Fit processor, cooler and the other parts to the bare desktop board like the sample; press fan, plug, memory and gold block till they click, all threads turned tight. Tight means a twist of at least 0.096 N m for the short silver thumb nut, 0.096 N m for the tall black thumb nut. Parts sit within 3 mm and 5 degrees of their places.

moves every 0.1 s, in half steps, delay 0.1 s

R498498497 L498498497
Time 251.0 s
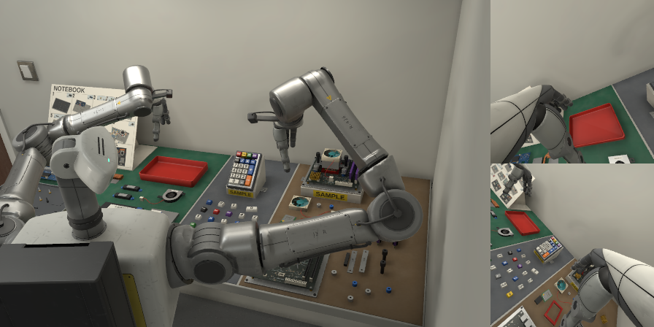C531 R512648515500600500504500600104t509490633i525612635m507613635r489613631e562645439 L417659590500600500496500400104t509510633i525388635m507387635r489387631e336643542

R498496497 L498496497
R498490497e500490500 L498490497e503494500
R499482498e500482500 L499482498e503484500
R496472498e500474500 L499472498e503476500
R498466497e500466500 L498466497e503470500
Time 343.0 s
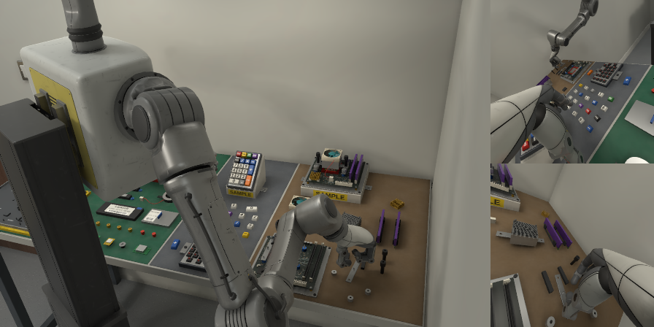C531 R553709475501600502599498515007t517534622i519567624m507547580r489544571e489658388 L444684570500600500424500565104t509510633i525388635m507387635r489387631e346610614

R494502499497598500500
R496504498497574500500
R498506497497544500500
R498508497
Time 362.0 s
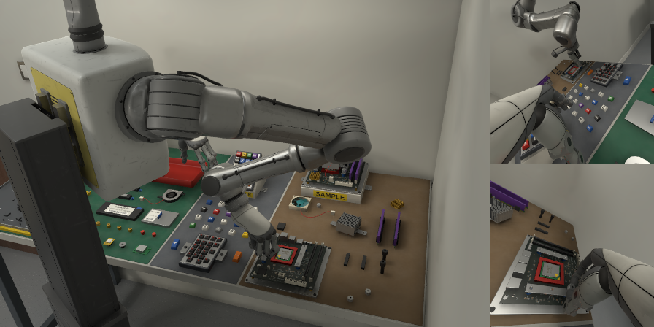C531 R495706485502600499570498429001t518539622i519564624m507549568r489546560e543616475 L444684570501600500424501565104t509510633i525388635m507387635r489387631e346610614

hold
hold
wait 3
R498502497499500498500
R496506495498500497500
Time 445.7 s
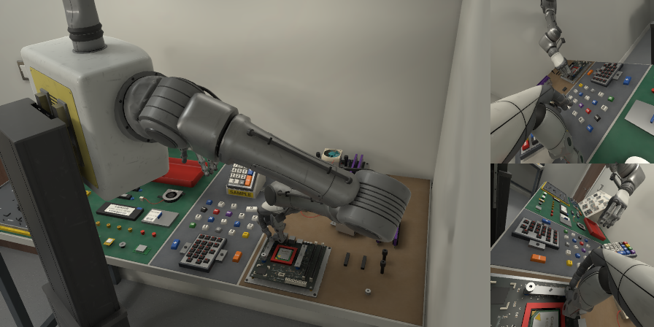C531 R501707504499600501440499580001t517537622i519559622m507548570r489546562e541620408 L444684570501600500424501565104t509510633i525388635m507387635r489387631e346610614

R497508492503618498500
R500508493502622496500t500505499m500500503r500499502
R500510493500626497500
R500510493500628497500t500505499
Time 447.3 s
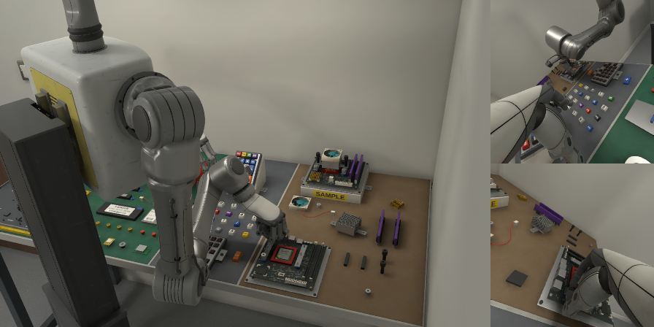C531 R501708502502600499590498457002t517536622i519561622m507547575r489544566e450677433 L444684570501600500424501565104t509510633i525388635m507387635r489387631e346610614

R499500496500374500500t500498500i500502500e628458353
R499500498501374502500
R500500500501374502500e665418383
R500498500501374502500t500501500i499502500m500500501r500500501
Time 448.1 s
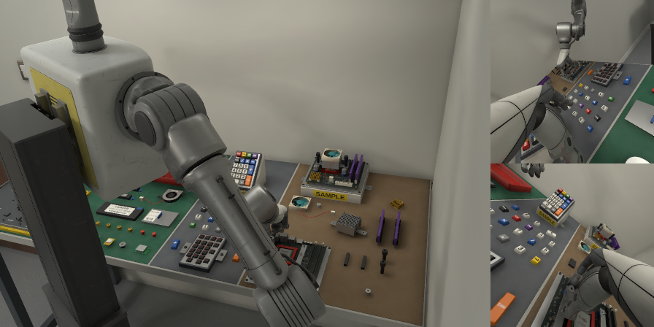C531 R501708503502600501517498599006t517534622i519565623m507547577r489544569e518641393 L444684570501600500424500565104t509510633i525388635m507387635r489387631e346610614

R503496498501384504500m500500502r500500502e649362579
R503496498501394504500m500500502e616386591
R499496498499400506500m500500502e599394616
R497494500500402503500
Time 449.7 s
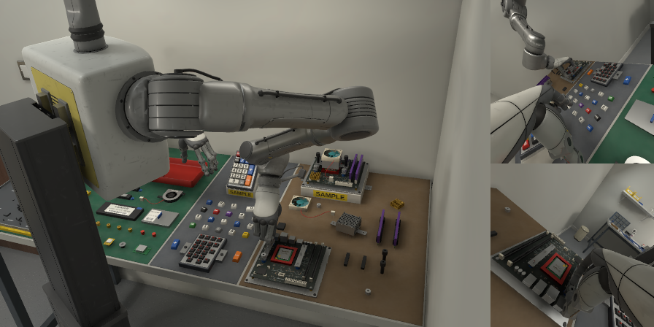C531 R501708503499600499482499402006t517535622i519567624m507547580r489543571e546603478 L444684570500600500424500565104t509510633i525388635m507387635r489387631e346610614

R499500496500374497500t500504500i500495500
R499502496500390500500
R499500496500434500500t500499500i501495500
R499500496499474498500t500501500i500498499
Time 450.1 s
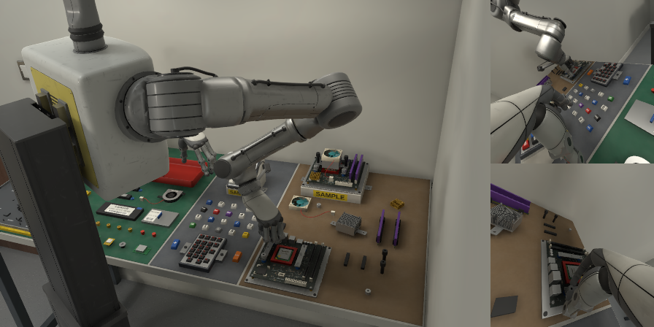C531 R501708502501600499562498421003t517537622i519564624m507547580r489543571e539601492 L443684570501600500424501565104t509510633i525388635m507387635r489387631e346610614

Rt500507498i501493496m500500498r500500498
Rt501511497i501490495m500500496r500500497
Rt501508498i501494497r500500497
R500498497502502499500t500506498i501495498m500500497r500500497
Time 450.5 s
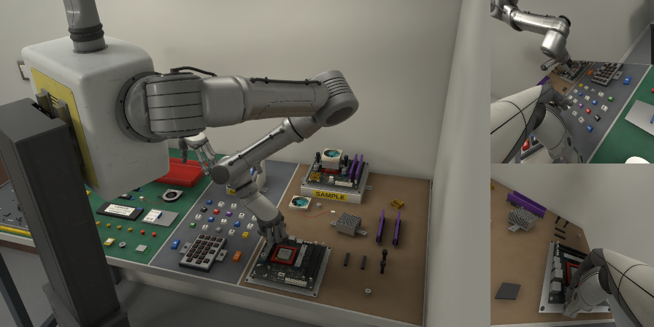C531 R501708502502600498570497429001t518537622i519562623m507547578r489543570e538601494 L444684570501600500424501565104t509510633i525388635m507387635r489387631e346610614

R502500499502534499500t500506498m500500497r500500497
R502500499500580500500t500506498m500500497r500500497
R502500499501612502500t500507498i501494497m500500497r500500497
R500500500501622502500t500508497i501492496m500500497r500501497
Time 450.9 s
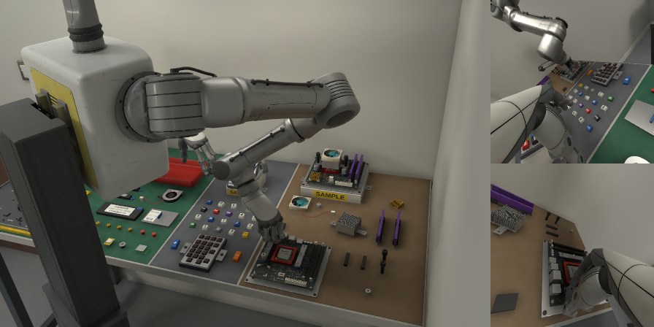C531 R501708502502600498550497414001t518538622i519562623m507547574r489543566e539602491 L443684570501600500424501565104t509510633i525388635m507387635r489387631e346610614

R500500500501624502500t501510497i502491496m500500497r500501497e535508425
R499500498501624502500t501511496i502490495m500500497
R497500500501624502500t501512496i502489495m500501497r500501498
R499500498501622502500t501513495i501488494e531508396
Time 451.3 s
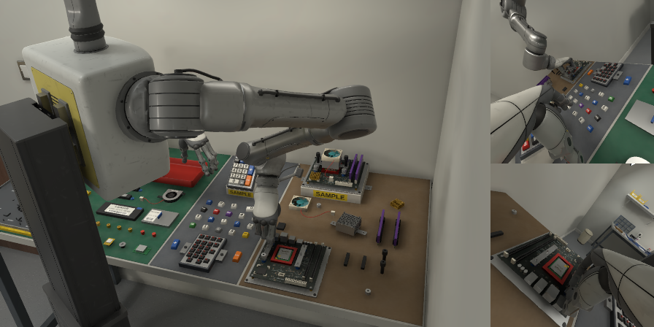C531 R501708503500600498467499406000t518538622i520562623m507547570r489544562e547604476 L444684570501600500424501565104t509510633i525388635m507387635r489387631e346610614

R502500499501624502500t501513495m500501499r500501499
R503502498501624502500t501514495r500502499e521500383
R505504496501622502500t501514495i502490496
R505504496503622500500t501514495
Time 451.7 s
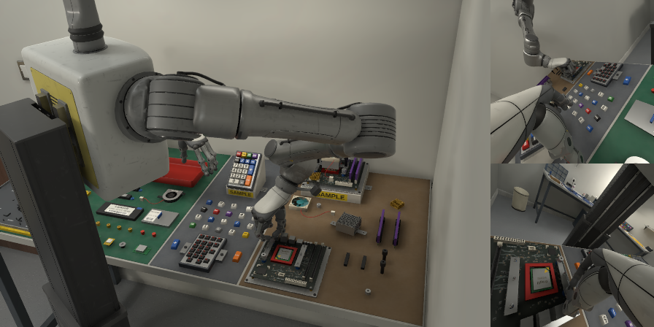C531 R500708503499600499407499464000t518538622i519561622m507548568r489546560e552604454 L443684570501600500424501565104t509510633i525388635m507387635r489387631e346610614

R505506494503620500500t501513495
R504506492503614500500t501511496i501492497e479534362
R501508492504606502500t501508497i501493497m500500501r500499501e453572346
R500508493504604502500e420608338
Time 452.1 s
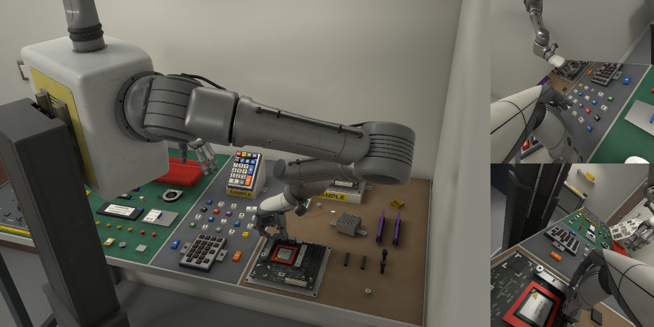C531 R501707504499600499410500544000t518539621i520561622m507548568r489547560e552606429 L443684570501600500424501565104t509510633i525388635m507387635r489387631e346610614

R497508492503602500500t500507498i500495498m500500502r500499502e388630346
R497508492502604499500t500504499i500498500m500499503r500499503e358642363
R495508494503608498500e334646391
R495508494502614496500m500499504r500499503e309650421
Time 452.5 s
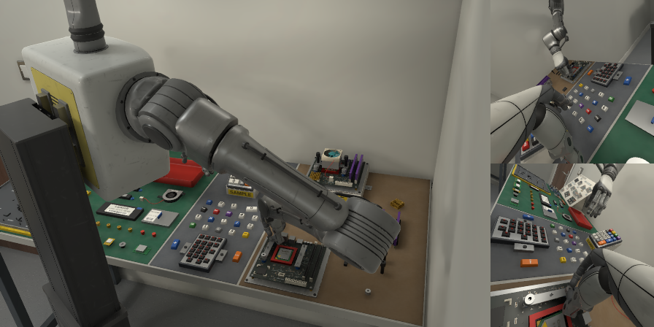C531 R502707503498600501470499595000t518538621i520561622m507548571r489545563e525636395 L444684569500600500424500565104t509510633i525388635m507387635r489387631e346609614

R498508494502620496500
R498508494500624497500t500504499r500499502
R498508494500624497500m500500501
R496508495498626497500e285602582
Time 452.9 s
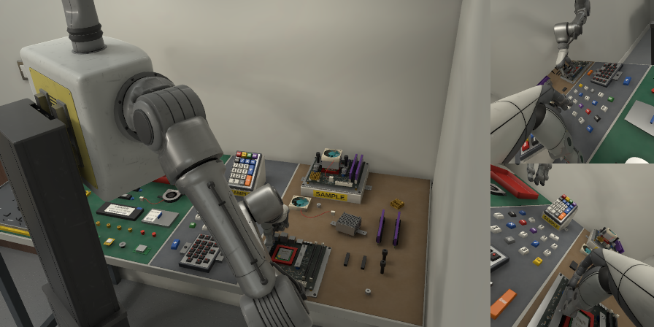C531 R502707503499600503541498591000t518537621i520561622m507547574r489544565e493657391 L443684569501600500424501565104t509510633i525388635m507387635r489387631e346610614

R496508495498626497500t500504500e308578613
R495508496496624498500t500504500e352556630
R496508498496624498500e394538639
R496506498496622498500e412522648
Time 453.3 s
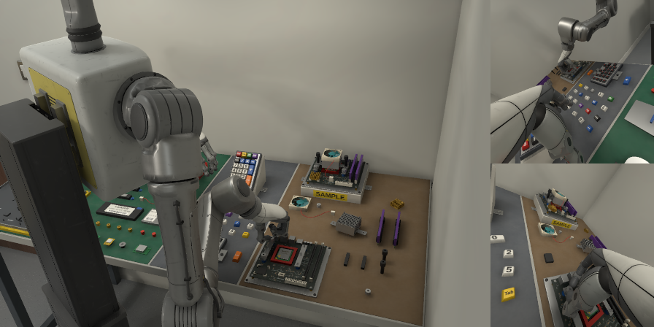C531 R502707502501600502596498528000t518537621i520560622m507547574r489544566e456673410 L443684570501600500424501565104t509510633i525388635m507387635r489387631e346610614

R494506499497616500500e439512641
R496506501497586500500t500502500i500499500e483506602
R497504500497544500500t500500499i500499500e511504549
R499500498497482500500t500499500i500500499
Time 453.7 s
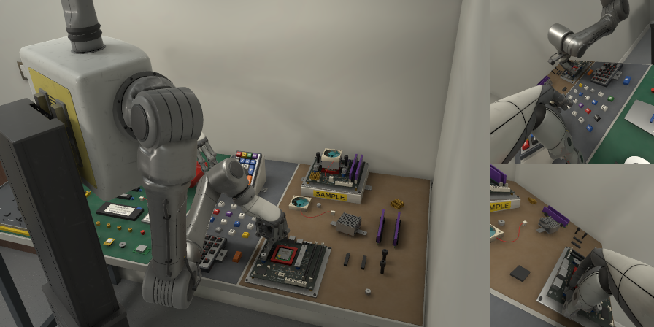C531 R501708502502600500589499454001t517537622i520561622m507547574r489544566e444677435 L443684570501600500424501565104t509510633i525388635m507387635r489387631e346610614

R498496497497424500500t500499500i500501500e562498408
R498496497499388498500t500499500
R499498496500378500500t500498500i500502500e618470353
R499498496501376502500t500498500i500503500
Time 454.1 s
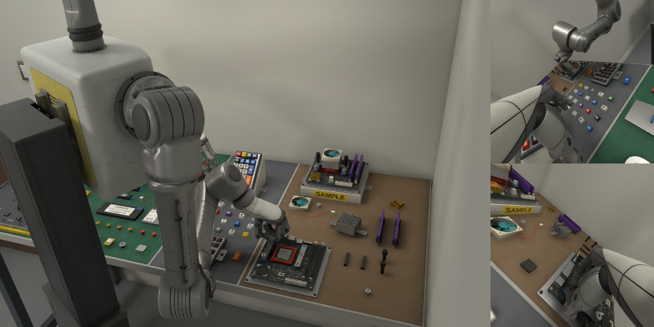C531 R501708502503600500600497491003t517535622i520562622m507547574r489544566e455676421 L443684570501600500424501565104t509510633i525388635m507387635r489387631e346610614

R500498497501376502500e656430374
R500496500501376502500
R500496500501376502500i499502501m500500502r500500502e687388424
R499496498501376502500t500499500i499503501m500500504r500499504
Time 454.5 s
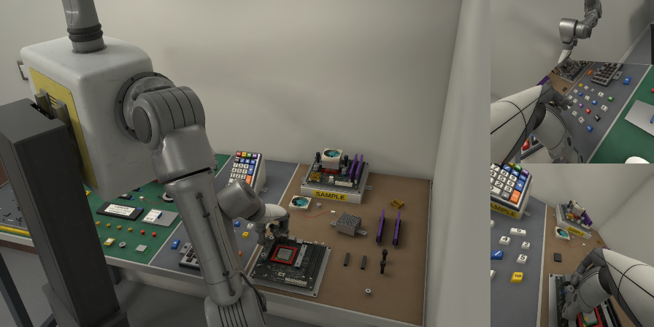C531 R501708502502600501564498577006t517534622i520565622m507547574r489544566e494658393 L444684570501600500424501565104t509510633i525388635m507387635r489387631e346610614

R500498497501376502500i499503501m500500504
R500498500502376503500t500499501i499502501m500500503r500500503
R502496499501380504500e673350572
R504496499500388503500m500500501e639370592
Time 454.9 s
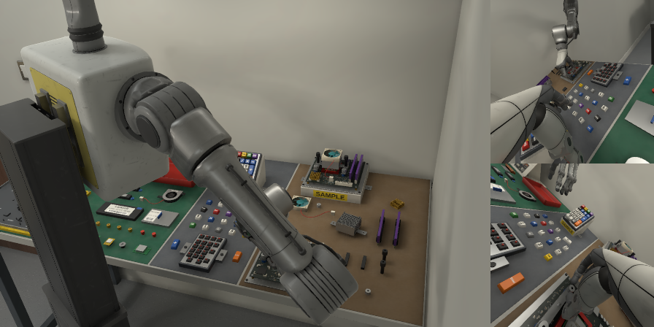C531 R501708503502600502493499600009t517533622i518568623m507547579r489543570e522638394 L444684569500600500424500565104t509510633i525388635m507387635r489387631e346610614

R503496500500394503500e613386611
R498494501500398503500
R498496501500398503500e585390661
R500496500498394501500
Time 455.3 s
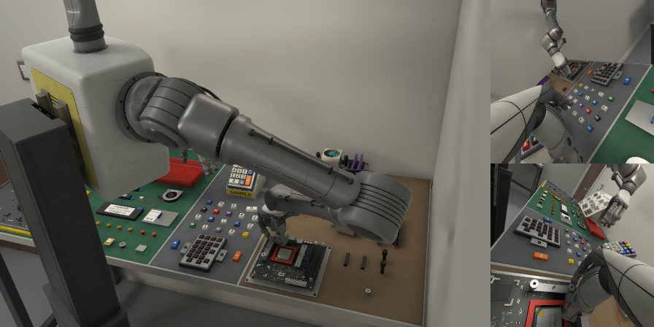C531 R502708503500600502427498568009t517532623i518569624m507547579r489544571e546614415 L444684569500600500424500565104t509510633i525388635m507387635r489387631e346610614

R496494501496386501500
R493494500496380501500
R493496500497376502500
R494496499498374501500
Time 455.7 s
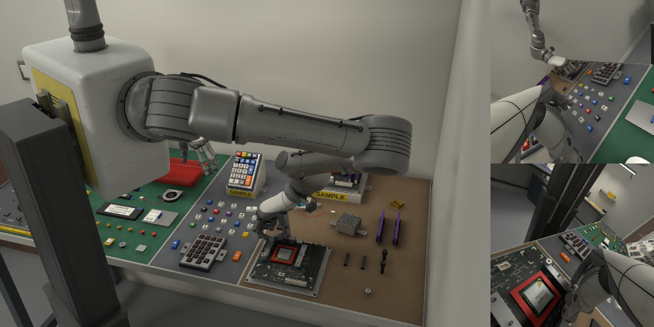C531 R502708503499600501401499488009t517532623i518569624m507547580r489544571e553604448 L444684570500600500424500565104t509510633i525388635m507387635r489387631e346610614

R496498501497374500500e478502630
R496500501496374498500t500499500
R497498500498376497500e467494621
R496498498499376498500
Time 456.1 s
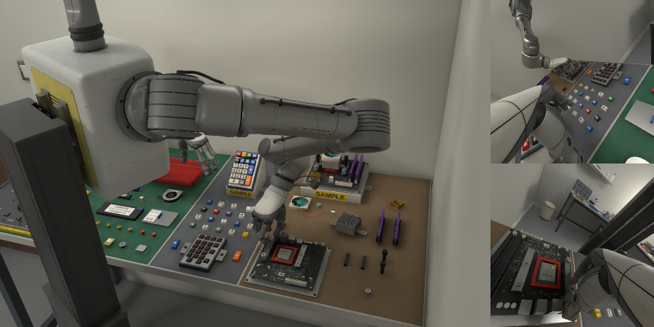C531 R501708503498600499436499423009t517533622i518569624m507547580r489544571e550605466 L444684570500600500424500565104t509510633i525388635m507387635r489387631e346609614

R498498497499374498500
R498498494499376498500
R499500496499408498500
R498504497499448498500
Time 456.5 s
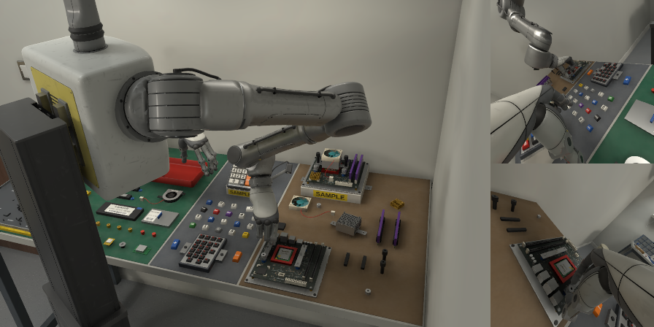C531 R501707503500600499517499401010t517532622i518569624m507547580r489544571e543603484 L443684570501600500424500565104t509510633i525388635m507387635r489387631e346610614

R499504498500478497500
hold
hold
hold
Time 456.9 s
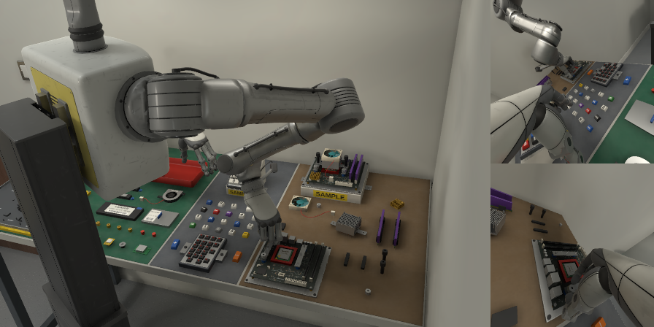C531 R500708503501600498539498408010t517532622i518569624m507547580r489544571e541604488 L444684570501600500424501565104t509510633i525388635m507387635r489387631e346610614

hold
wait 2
R502500496
hold
hold
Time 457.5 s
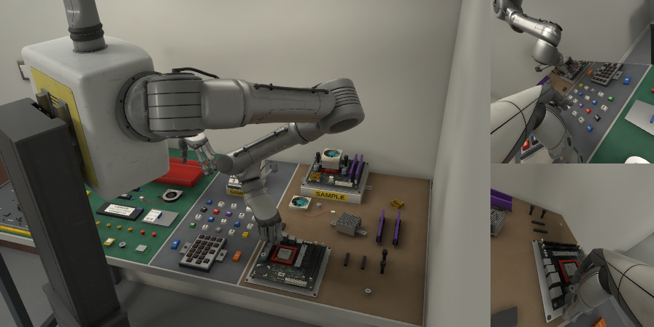C531 R501708502501600498539498408010t517532622i518569624m507547580r489544571e541604488 L444684570501600500424501565104t509510633i525388635m507387635r489387631e346610614

hold
R498498497
R496498498t500502500i500498500
Rt501505500i501495500
R499498498
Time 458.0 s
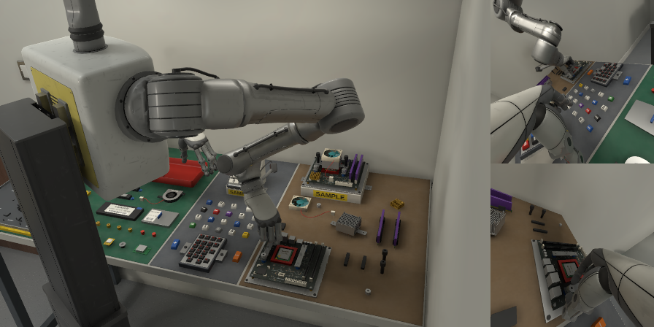C531 R500708503501600498539498408008t517533622i518568624m507547580r489544571e541604488 L444684570501600500424501565104t509510633i525388635m507387635r489387631e346610614

Rt501505500i501495500
Rt501505500i500495500
Rt501505500i499500500
Rt501506497i501493496
Rt502519491i504480488m500500498r500500497
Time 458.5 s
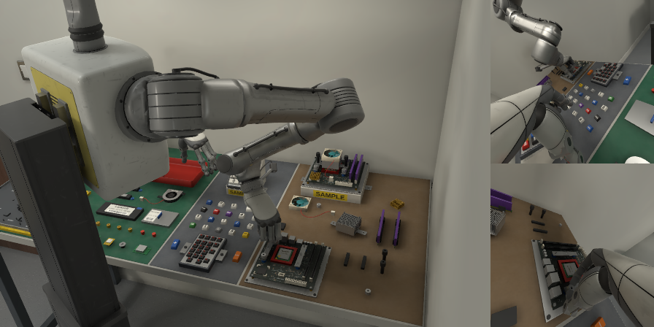C531 R500708503501600498539498408001t518539623i518565624m507547580r489544571e541604488 L444684570501600500424501565104t509510633i525388635m507387635r489387631e346610614

Rt504529484i507471480m500500496
Rt504532483i507469478r500500497
R500498497500506500500t504532482m500500497r500500497
R502500499500546500500t504532482m500500497r500500497e512500479
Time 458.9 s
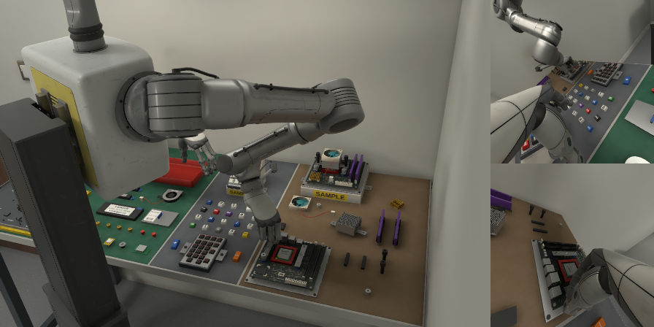C531 R500708503501600498538498408000t518540622i519562623m507547575r489544567e541604488 L444684570501600500424501565104t509510633i525388635m507387635r489387631e346610614

R502500499500592500500t504532482m500500497r500500497
R503500500500618500500t504532482m500500497r500501497
R506500501500622500500t504533481i507471480m500500497r500501497
R509502499500624500500t504533480m500500497r500501497e533506406
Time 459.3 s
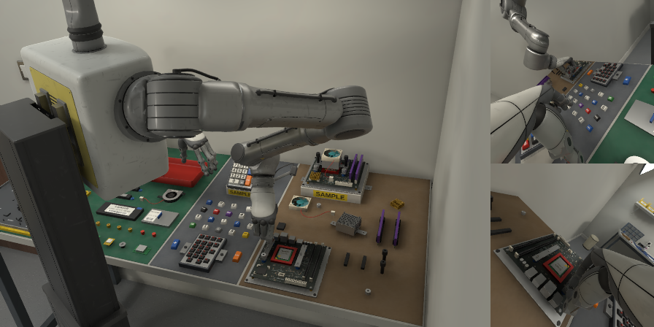C531 R499708503500600498468498405000t518539623i519560622m507547571r489545563e546605476 L443684570501600500424501565104t509510633i525388635m507387635r489387631e346610614

R510502497502624499500t504534480i506473481m500501497e532502395
R512502496503624500500t504533481i506473480r500501498e528502386
R513502491501624502500t504533481m500501498e523500375
R512502486501624502500t504533480m500501499r499501499e516498372
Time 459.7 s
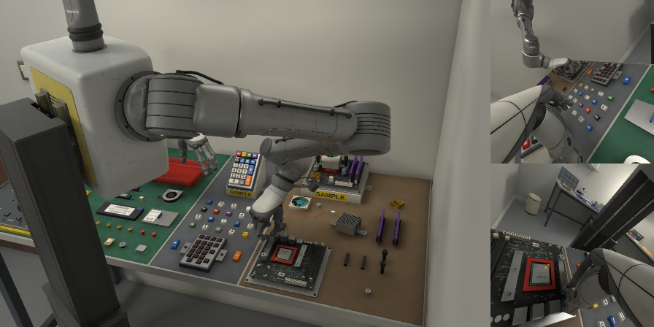C531 R499708505499600500412499452000t518540623i520559622m507548569r489546561e551606461 L443684570501600500424501565104t509510633i525388635m507387635r489387631e346610614

R510502480498622501500t504531481e509496373
R508502477498612501500t504533480i506472480r500501500e501496383
R502502472498600501500t504528483e492506390
R496502471501592502500t503527483e477528383
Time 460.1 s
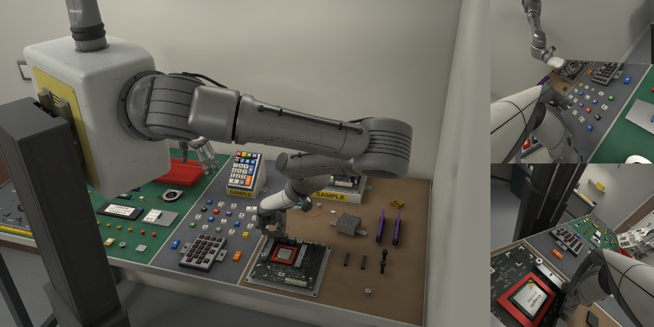C531 R502707506499600501408499538000t519548620i520556621m507549568r489547560e553605433 L444684570501600500424501565104t509510633i525388635m507387635r489387631e346610614

R490504473501588502500t503527483i506474481e451568365
R488506474500588503500t503528483e424600358
R486506473500590503500t503528483e398618359
R484506475501590502500t503528483e378624376
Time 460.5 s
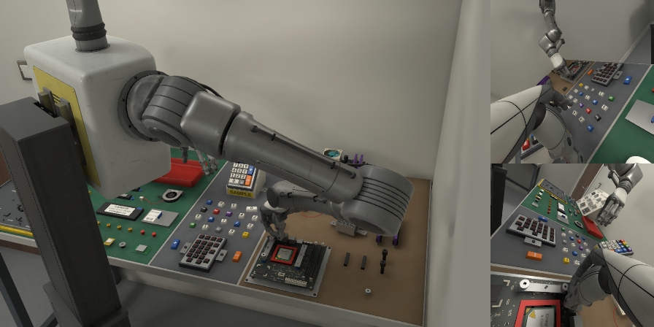C531 R503707505500600502441498580000t519547620i520556621m507549568r489547560e545616413 L444684570500600500424501565104t509510633i525388635m507387635r489387631e346610614

R482506476501590502500t503528483e361624398
R479506478500590503500t503528483
R478508479500590503500t503528483
R476508480501592502500t503528483
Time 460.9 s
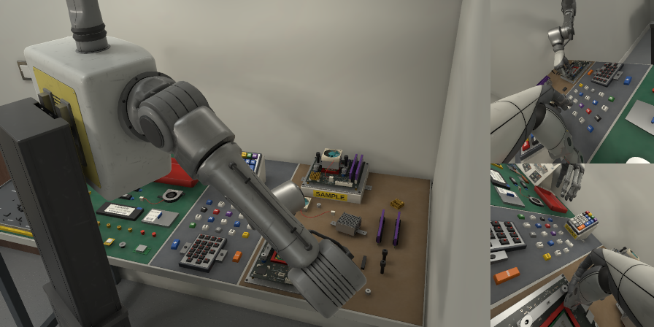C531 R504707504501600502499498600000t519548620i520556621m507549568r489547560e520639393 L444684570500600500424500565104t509510633i525388635m507387635r489387631e345609614

R473506483500592500500t505522487i505477485m500501498r500501498
R471506487498590501500t504516491i504482489m500501497e330596525
R471508491500584503500t502511494i503487493r500501498e349580543
R473506497500554503500t501504497i502492497m500501497r500501498e400550536
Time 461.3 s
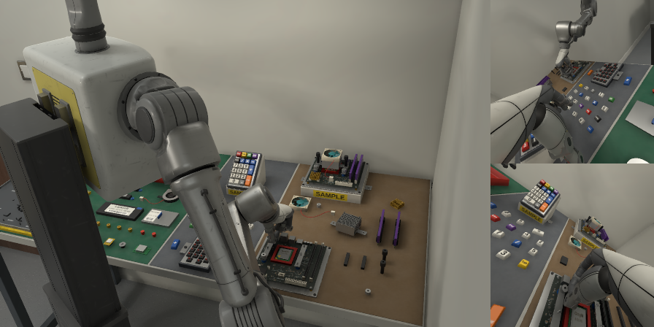C531 R504707502502600502559497581000t519548620i520557621m507550565r489547559e488660391 L444684569500600500424500565104t509510633i525388635m507387635r489387631e346610614

R473506500500522503500t501505496i502491496m500501499e453522520
Rt504515489i505481487m500499502r500500501e483506507
Rt505521484i506476481m500499503r500499502
R474504504500500500500t505520485i506477482m500499503
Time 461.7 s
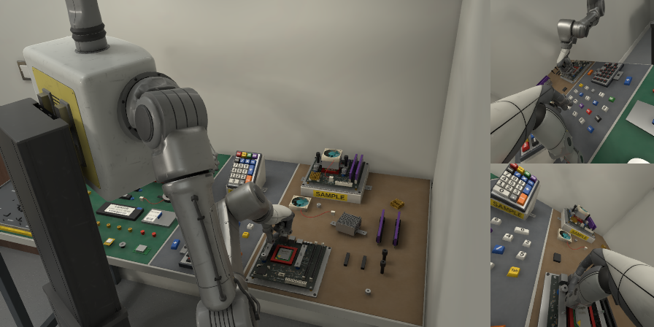C531 R504707501502600502572497570000t520549619i520558619m507549565r489547558e476666395 L444684569500600500424500565104t509510633i525388635m507387635r489387631e346610614

R474504504t502510492i504486491m500499504r500499504
Rt499491500i501504500m500497508r500498508
Rt496476504i499518505m500499507r500499508
Rt495473505i498519506m499500509r500499506
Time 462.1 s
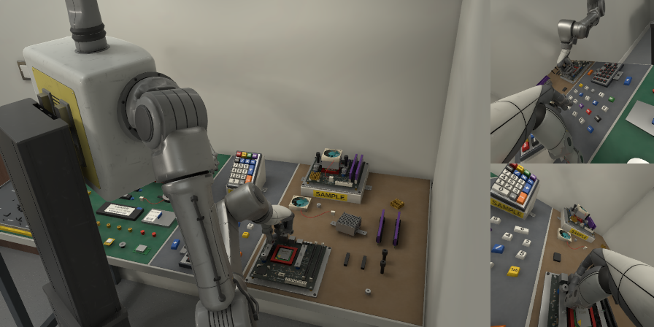C531 R504708501502600501572497569000t520548617i520563619m507547574r489545567e476666395 L444684569500600500424500565104t509510633i525388635m507387635r489387631e346610614

Rt495472506i498513505m499500507r500499505
R472498503501496502500t494470506i498507504
R476488498500484503500t494468506
R485478489498468501500t494466506i498505505
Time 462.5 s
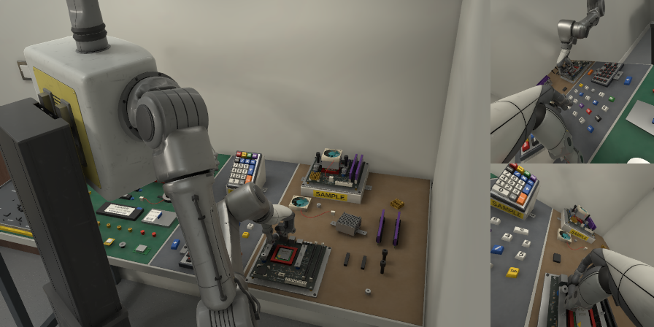C531 R505708502502600502571497570000t519545618i519569621m506547580r489544571e476666395 L444684570500600500424500565104t509510633i525388635m507387635r489387631e346609614

R505476476500440500500i498504503
R540482466500412500500t501505500i500499500e680372431
R557484459500394500500t502514499i500498499e715320445
R560484454500390503500t502513499e710294479
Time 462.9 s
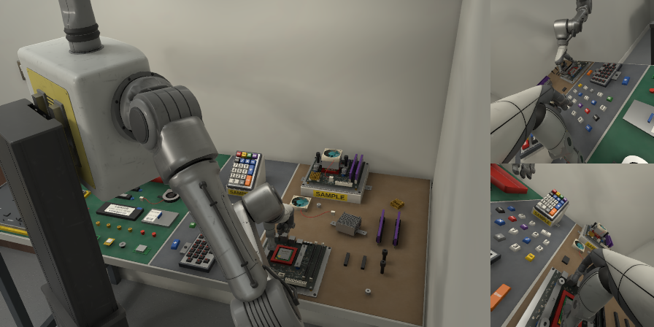C531 R506704497502600501530498595025t514519623i517574625m506547580r489544571e496652386 L443684570501600500424501565104t509510633i525388635m507387635r489387631e346610614

R553484457500402503500t501507499i500499499e674302515
R543486464500418503500e635330540
R535488467500426503500t500502500e608354560
R534490468500428503500e594368578
